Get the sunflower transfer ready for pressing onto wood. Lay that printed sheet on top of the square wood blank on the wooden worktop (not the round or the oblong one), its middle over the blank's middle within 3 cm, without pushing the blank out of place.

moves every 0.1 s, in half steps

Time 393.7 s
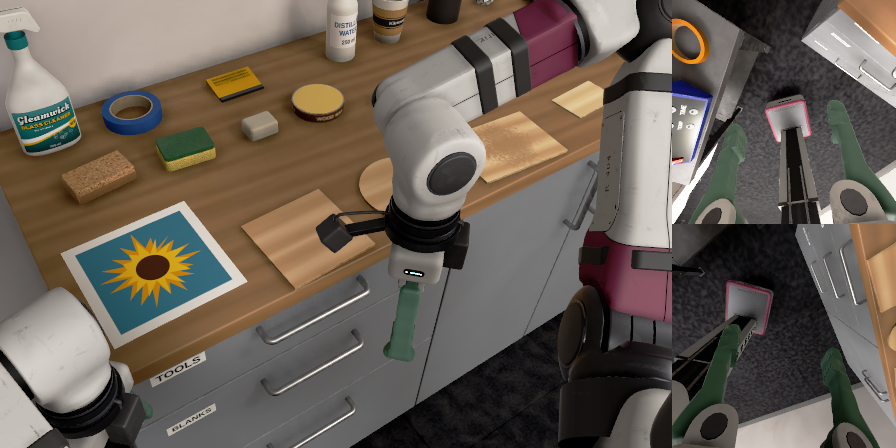C546 R526642351500600500519500598100e576570379 L453662317500600500519500598100e487618268

R500500500500500500496
R496502502498502502500
R489506507494506503492
R476512517491514505500
R463520527485522510489
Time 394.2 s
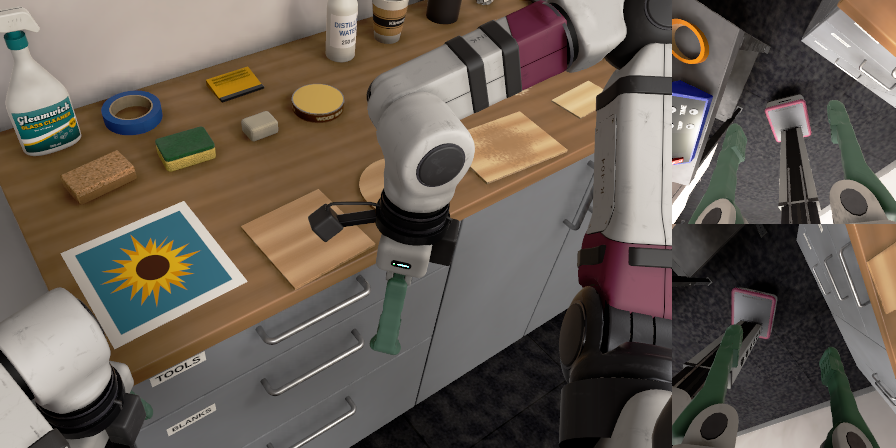C546 R522644354497600495527506596092e576574383 L453662316500600500519500598100e487618268

R455524529482524514500
R453524532482526514496
R455524531482526514500
R455524531482526514496
R453524530482528514500
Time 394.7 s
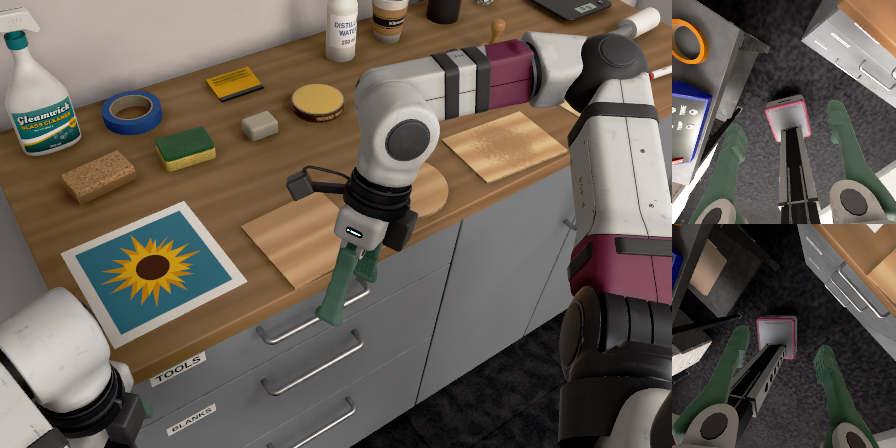C546 R510651363480596478547529583081e576595394 L453662317500600500519500598100e487618268

R451524532482528514496e504562518
R453524532482526514500e500568516
R451524532482526514496
R451524532482528514500
R451524532482528514497
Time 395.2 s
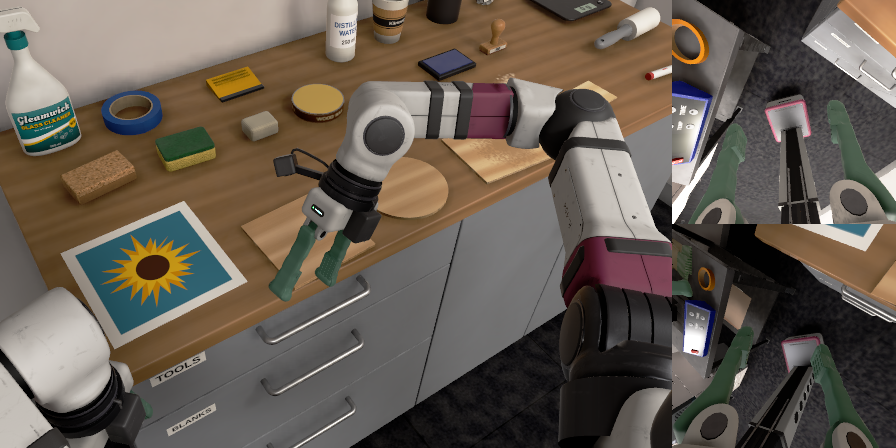C546 R497658372461587469561550562072e576615398 L453662317500600500519500598100e487618268

R451524532482526514500
R449524530482526514496
R447524530482528514500
R447526532482528514496
R447526532481528512500
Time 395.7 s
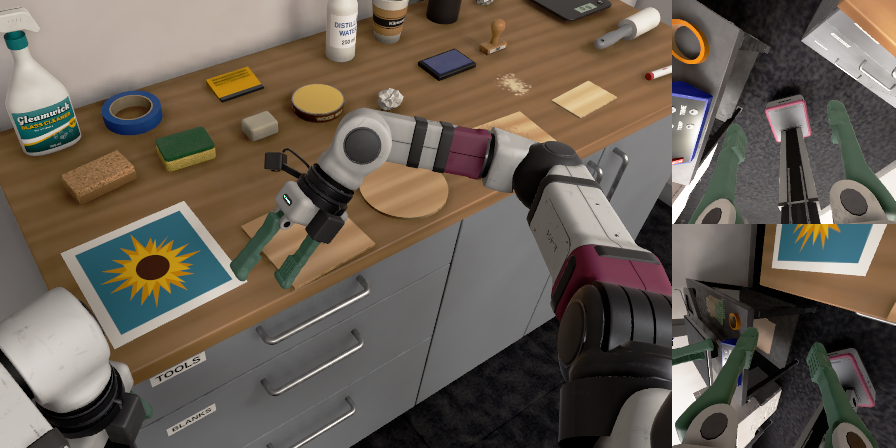C546 R482665381442574466566567534063e573634397 L453662317500600500519500598100e487618268

R447526532481528512500
R447526532481528512500
R447526532483528512500
R445526531483530512500
R445526531481530512500
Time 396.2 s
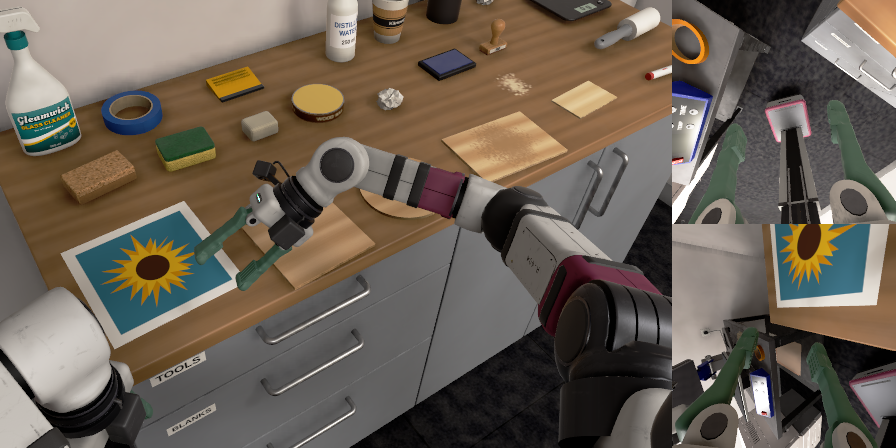C546 R468673390427561471563577503063e566649392 L453662317500600500519500598100e487618268

R445526531481528512500
R445526533481528512500
R445526531481530512500
R445526531481530512500
R445524531483530510500
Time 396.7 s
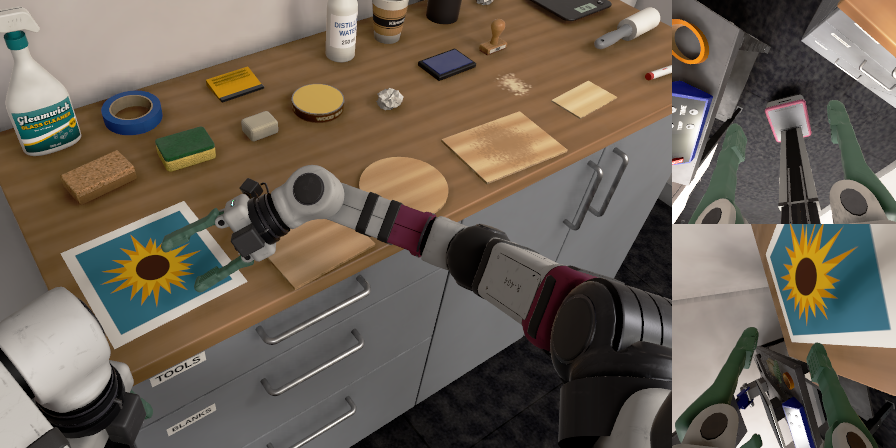C546 R454680397415549480553581475063e555659385 L453662317500600500519500598100e487618268

R447524530483530510500
R451524528483528510500
R457520525487526508500
R468514520491522505500
R481508512495514505500
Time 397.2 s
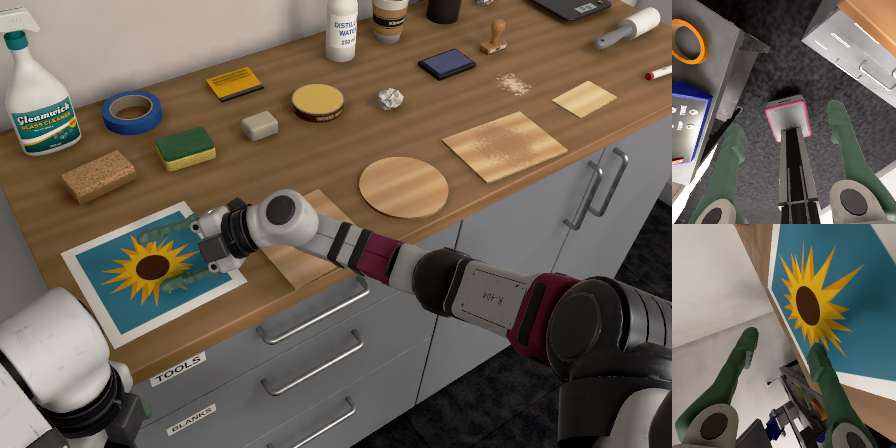C546 R441687404409540495537579451063e544663378 L453662317500600500519500598100e487618268

R491502507496508502500
hold
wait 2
R500500500
hold
R500504500502500500500
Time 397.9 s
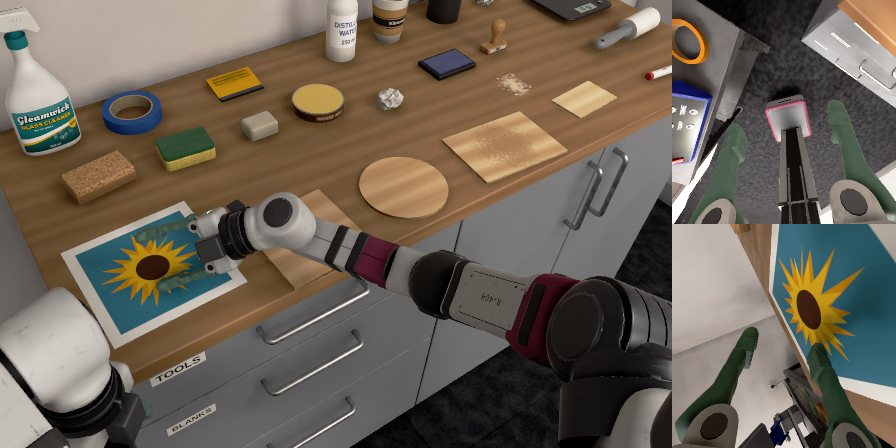C546 R440687405408540497536579450063e543663378 L453662317500600500519500598100e487618268

R500508500
R500510500
R500510500
R500510500
R500500500
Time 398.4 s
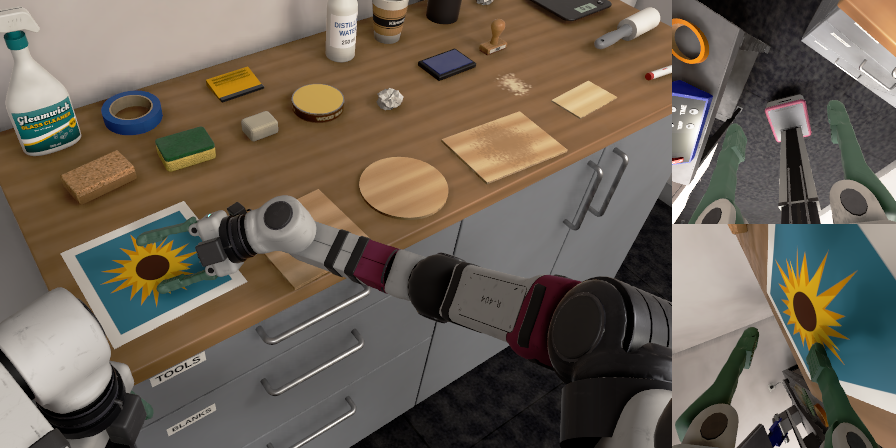C546 R440689405408540498536579450062e542664377 L453662316500600500519500598100e487618268

hold
hold
hold
hold
hold
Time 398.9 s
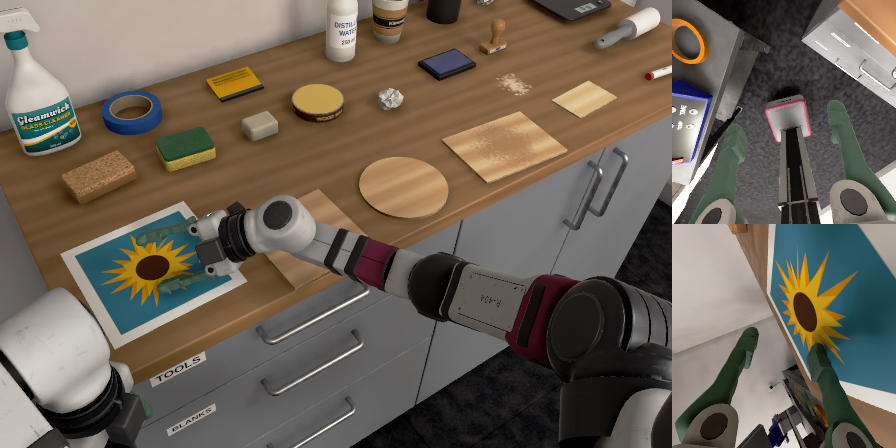C546 R440689405408540498536579450063e542664377 L453662317500600500519500598100e487618268

hold
R500504500
R500506498
R504506496
R509506489
R518506480
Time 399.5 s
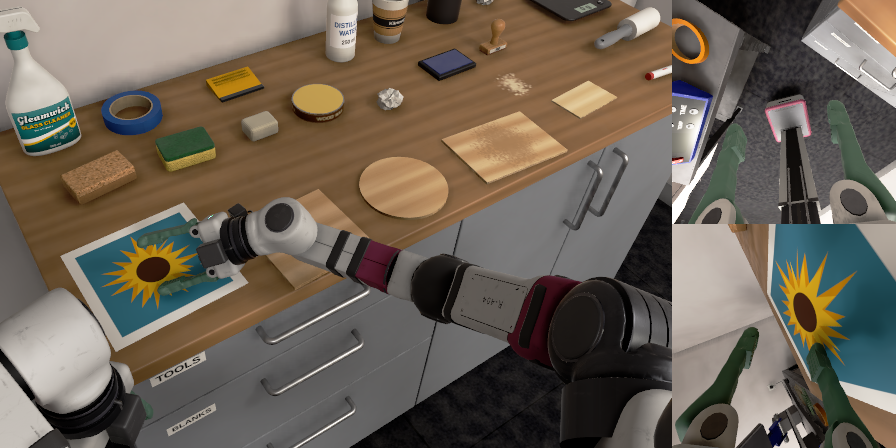C546 R441689404408540498535579450062e544665377 L453662316500600500519500598100e487618268

R527506473
R532506466
R536506460500498500500
R537506455
R537506457
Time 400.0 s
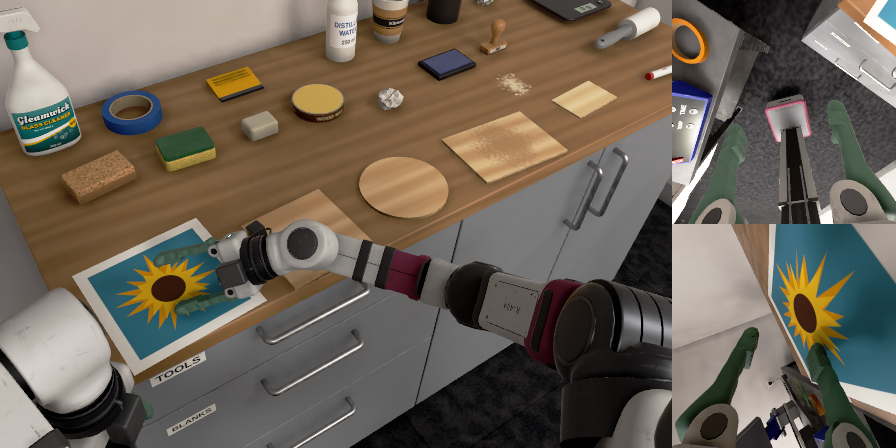C546 R448689395408539498535580451062e556669377 L453662316500600500519500598100e487618268

R538506459
R534506462
R525506471
R514508482
R507508491
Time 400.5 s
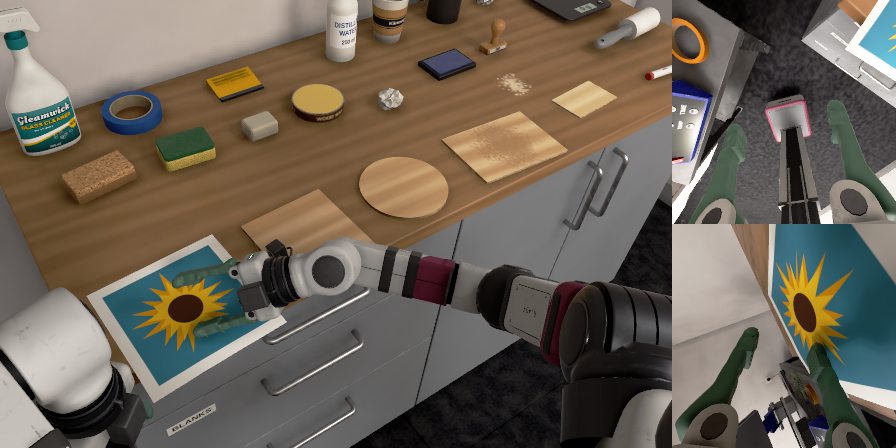C546 R457689386408539498535580451062e566670378 L453662316500600500519500598100e487618268

hold
hold
hold
R500502500
R502498498
R509492491
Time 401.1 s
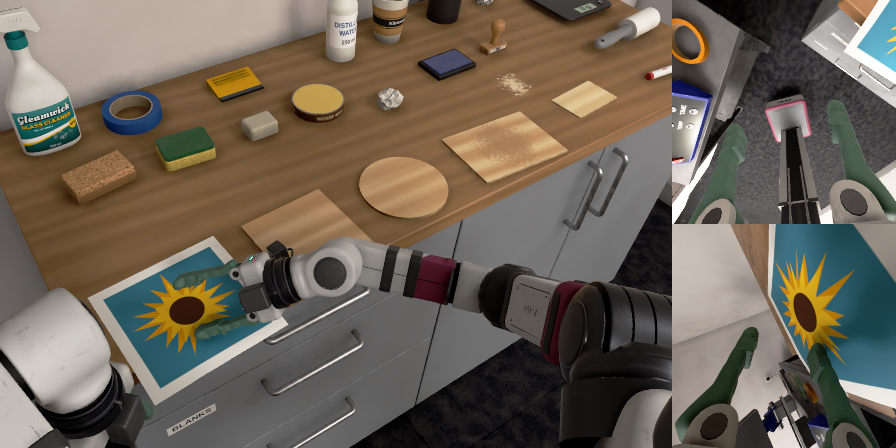C546 R457689385408540497536579451063e566670378 L453662317500600500519500598100e487618268

R516486484500498500500
R529488474498496500500
R538492467498496500500
R542500465498496500500
R540506465496494500500
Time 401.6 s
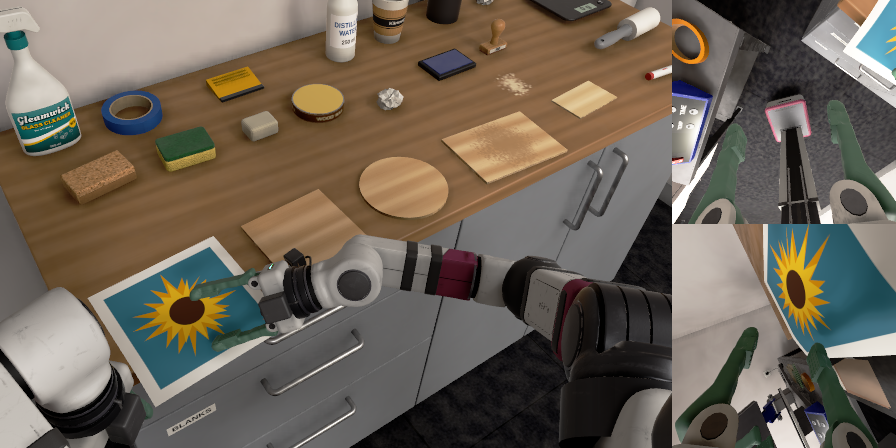C546 R465687378408540495537579450063e575667380 L453662317500600500519500598100e487617268

R534510468496494498500
R527516471496494498500
R519524476
R514528480
R507530491500498500500
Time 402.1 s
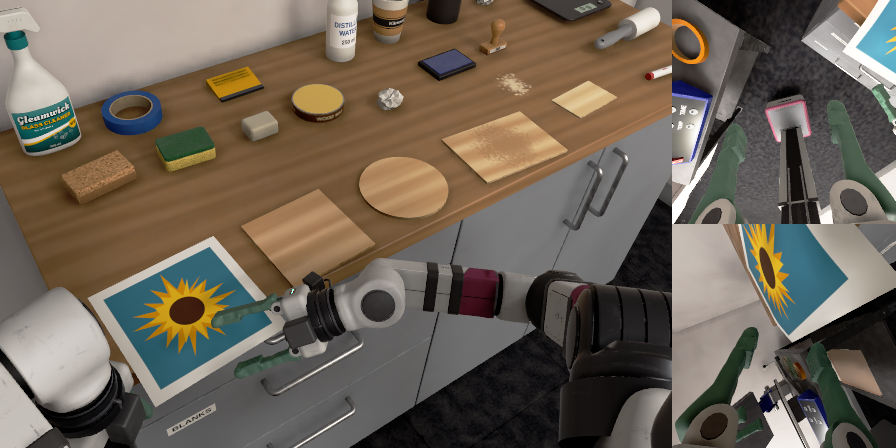C546 R472691371409540490539577450063e582671375 L453662317500600500519500598100e487618268

R498532504
R486532518
R479532525
R481526524
R486514518500500500460
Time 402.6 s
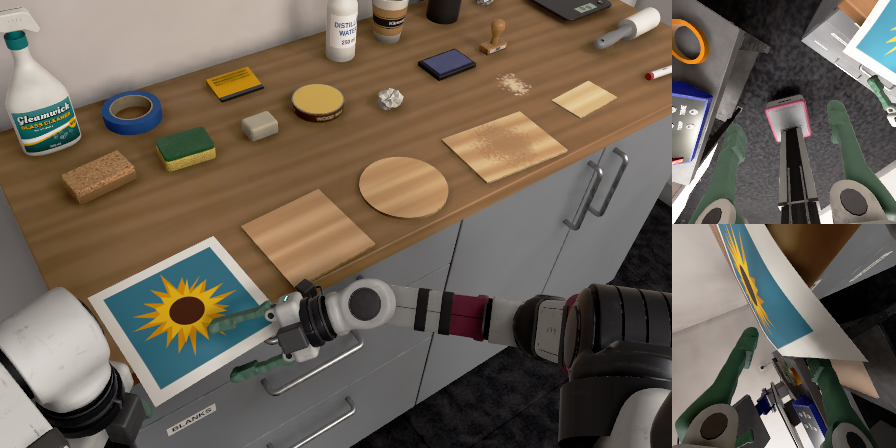C546 R469700375409540489540577450063e578676370 L453662317500600500519500598100e487618268

R491500513500502500460
R493488511500502500460
R495482509
R495480505500500500460
R496480502500500500460
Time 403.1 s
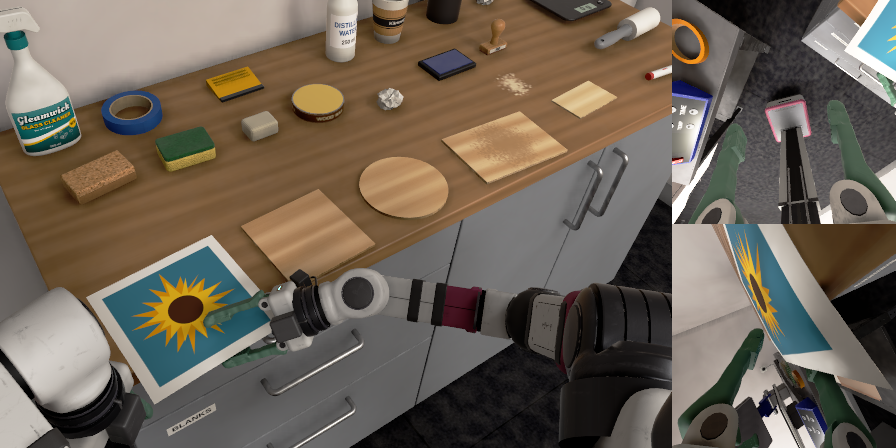C546 R467698378409540490539577450050e576674373 L453662317500600500519500598100e487618268

R498482500500500500460
R500480500500500500463
R500478500
R500478500
R500482498
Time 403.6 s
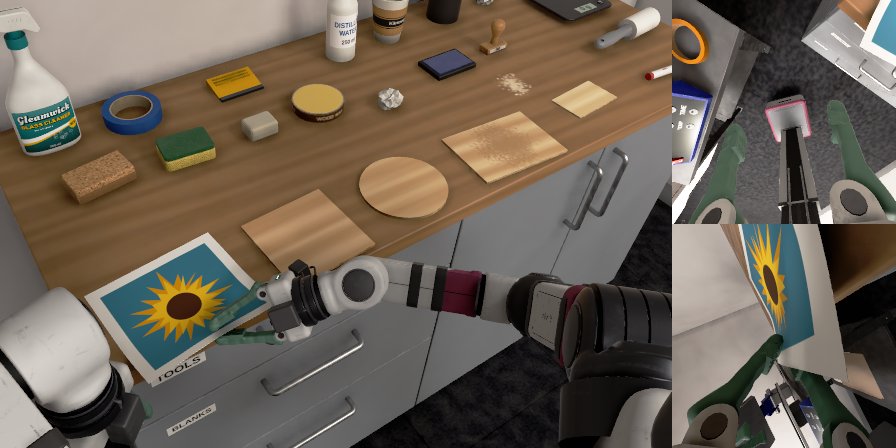C546 R467692378409540490539577450002e576671376 L453662317500600500519500598100e487618268

R500488498
hold
hold
hold
hold
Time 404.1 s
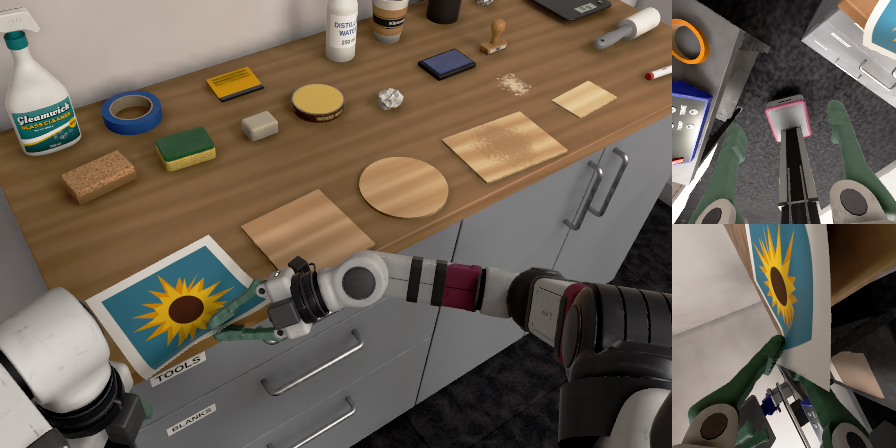C546 R467691378409540490539577450001e576670377 L453662317500600500519500598100e487618268

hold
R499492510500498500500
R497482523
R493470539498496498500
R490458555496492496500
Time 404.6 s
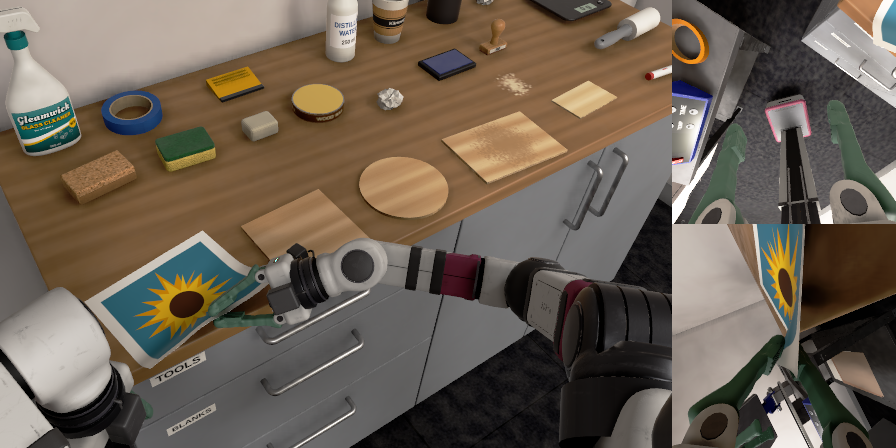C546 R466688381409540488540577450001e575667380 L453662317500600500519500598100e487618268

R496456569493490495500
R505460576491490493500
R519470576491492495500
R535482574493494495500
R551492575496496496500
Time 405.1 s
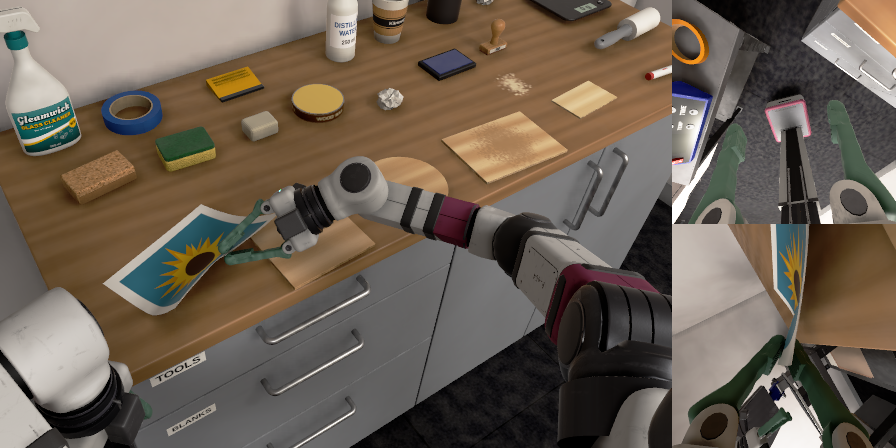C546 R470678403413544477549570448001e571655389 L453662317500600500519500598100e487618268

R565500573498496496500
R572508568
R578512561
R582518551500502500500
R585522540
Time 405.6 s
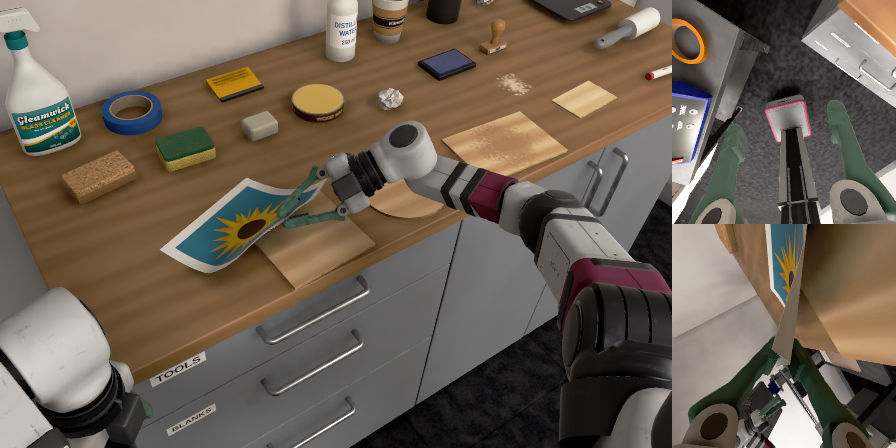C546 R490679421414544475551569448001e579649392 L453662317500600500519500598100e487618268

R583526524500500498500
R576530509
R564532493498498496500
R550532478496496496500
R537530470496496496500
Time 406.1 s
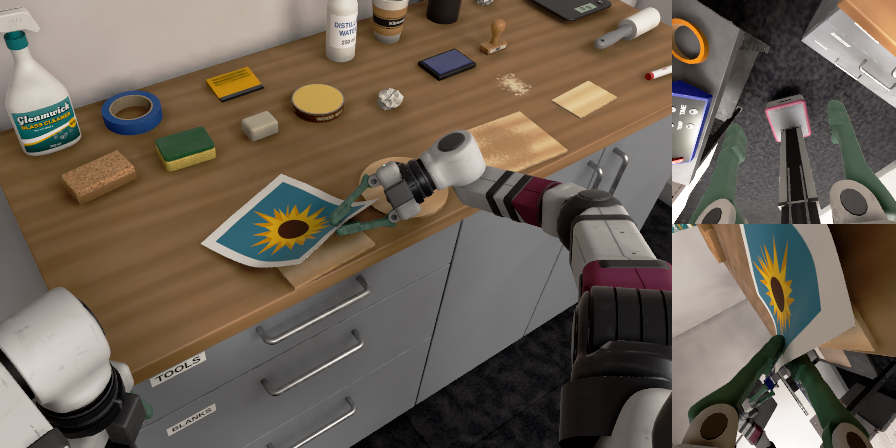C546 R509686422415546473553567448001e590647390 L453662317500600500519500598100e487618268

R527526469498496496500
R515518474498496496500
R508510483
R503506492498498498500
hold
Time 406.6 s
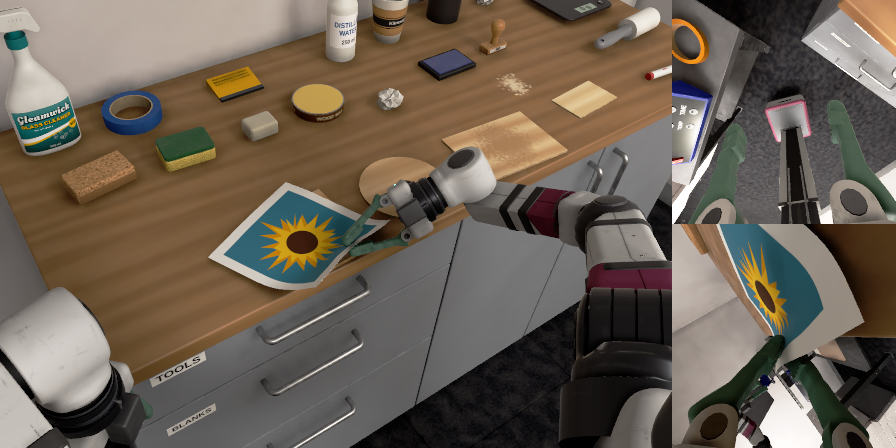C546 R513691417417547470556565448001e595648388 L453662317500600500519500598100e487618268

hold
hold
hold
hold
R500496504
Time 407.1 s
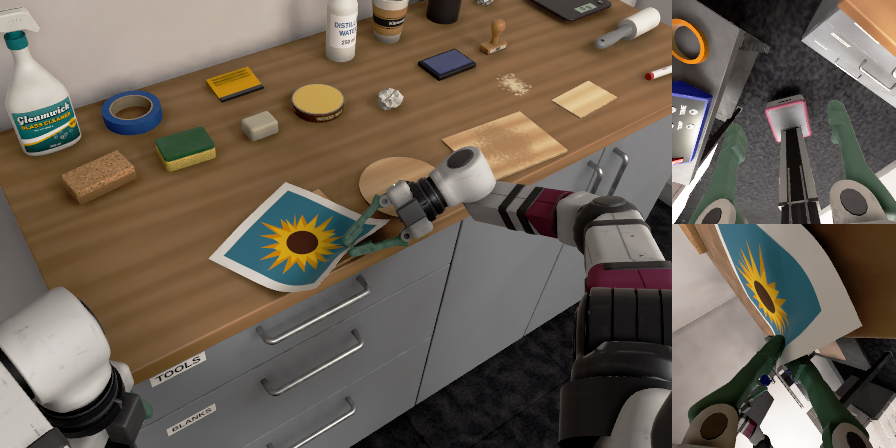C546 R513691417417547469556564448001e594648388 L453662317500600500519500598100e487618268

R503494508
R504496516
R505500522
R504504518
R503504510
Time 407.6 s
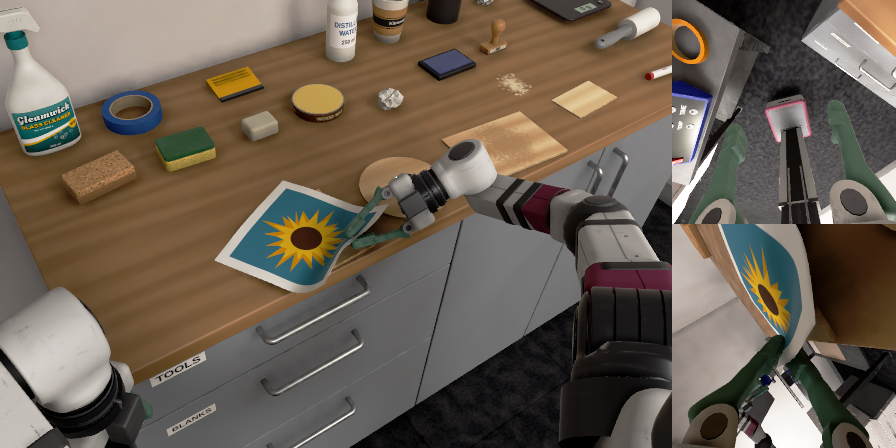C546 R514690421417547469556564448001e591649389 L453662317500600500519500598100e487618268

R500502504
hold
R500500500
hold
hold
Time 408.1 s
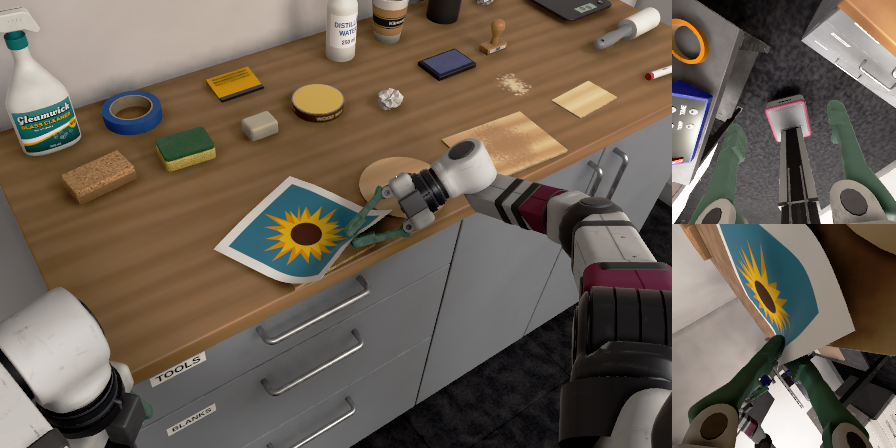C546 R514691422417547469556564448001e590649389 L453662317500600500519500598100e487618268

hold
R500500500500500500517
hold
hold
hold
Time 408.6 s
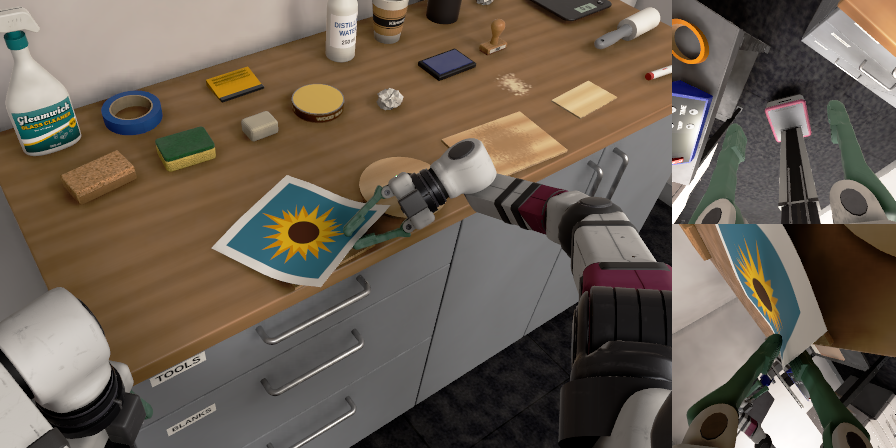C546 R514691422417547469556564448008e590649389 L453662317500600500519500598100e487618268

hold
hold
hold
R508500499
R518498500500500500509
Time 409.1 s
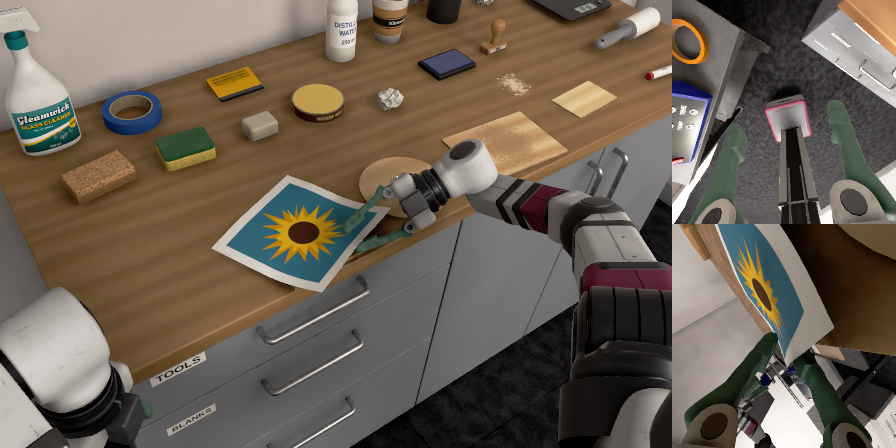C546 R516691422417547469556564448018e591649389 L453662317500600500519500598100e487618268

R534496502
R547490507500500500540
R548478513500500500540
R539464520500500500540
R525450521500500500540
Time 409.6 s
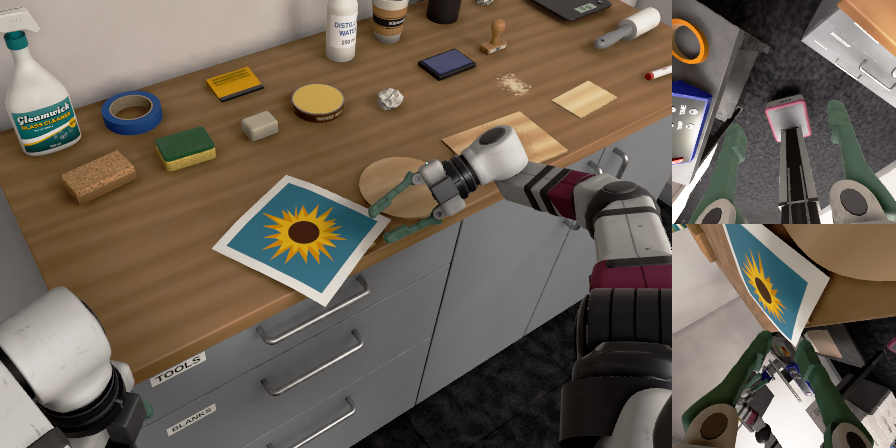C546 R526686425417547470556564448031e597643389 L453662317500600500519500598100e487617268

R512440521500500500540
R506450513500500500540
R501468508500500502540
R500484504500500502540
R500494500500500500533
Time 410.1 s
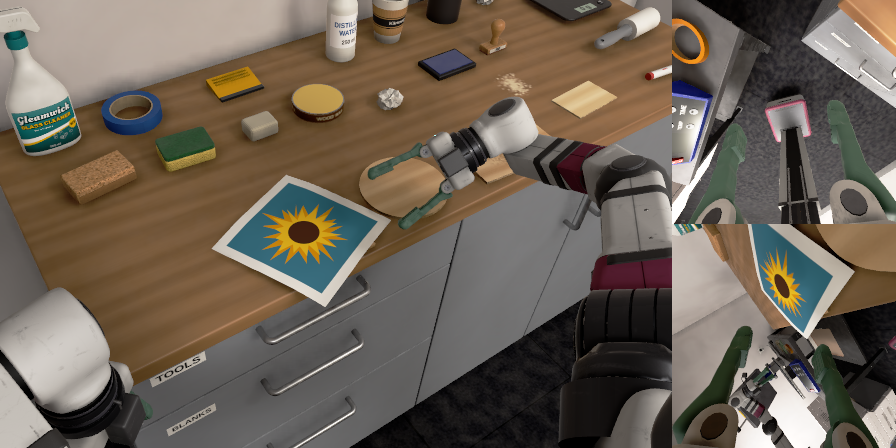C546 R528675428417547470556565448080e598634392 L453662317500600500519500598100e487618268

hold
hold
hold
R500500500
hold
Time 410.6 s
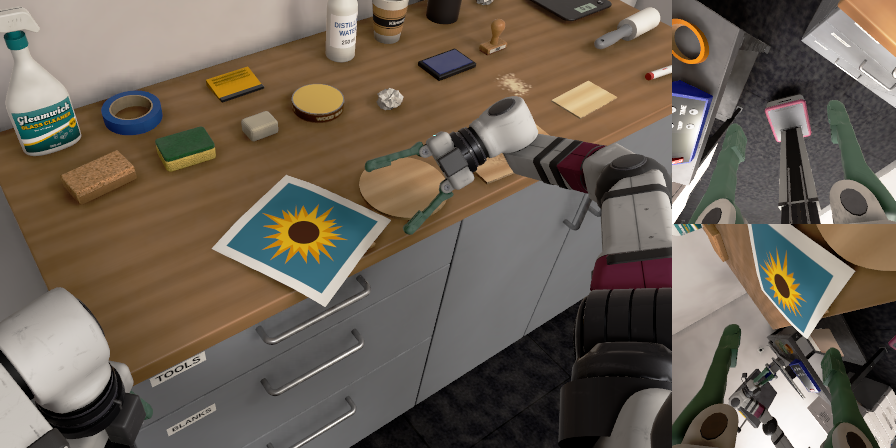C546 R528675428417547470556564448100e598633392 L453662317500600500519500598100e487618268

hold
hold
hold
hold
hold
